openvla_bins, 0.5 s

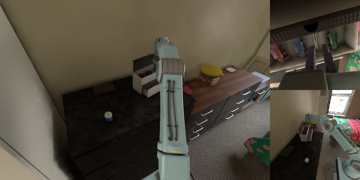R 144 -164 944, -7 53 84, 80 -47 37, 17. Camera 618, 0 -78 -63

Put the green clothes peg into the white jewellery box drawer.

131 121 94 112 124 83 99
